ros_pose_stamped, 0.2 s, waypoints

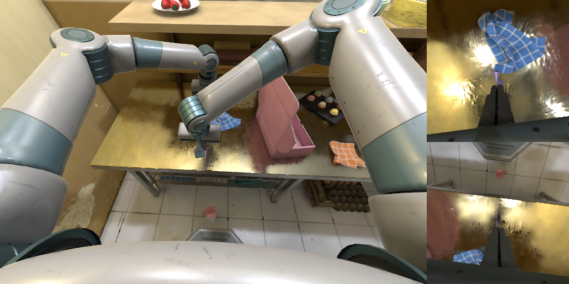R 480 62 141, 26 -1 -97, 3 100 0, 2. L 675 53 138, 0 0 -100, -3 -100 0, 2. Base. Head 3 54. Camera 130 5 671, 58 3 -82, 5 -100 0
right_pose: {position: {x: 0.4799, y: 0.0619, z: 0.1411}, orientation: {x: 0.014, y: 0.991, z: -0.003, w: 0.130}}
right_gripper: {position: 0.0020}
left_pose: {position: {x: 0.6749, y: 0.0534, z: 0.1384}, orientation: {x: 1.000, y: -0.015, z: 0.000, w: 0.002}}
left_gripper: {position: 0.0019}
base: {forward: 0.0000, left: 0.0000, turn_left: 0.000}
head: {pan: 0.050, tilt: 0.948}

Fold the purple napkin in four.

right_pose: {position: {x: 0.4838, y: 0.0676, z: 0.1482}, orientation: {x: 0.012, y: 0.992, z: -0.001, w: 0.126}}
right_gripper: {position: 0.0000}
left_pose: {position: {x: 0.6788, y: 0.0590, z: 0.1453}, orientation: {x: 1.000, y: -0.015, z: 0.001, w: -0.002}}
left_gripper: {position: 0.0000}
base: {forward: -0.0007, left: -0.0001, turn_left: 0.000}
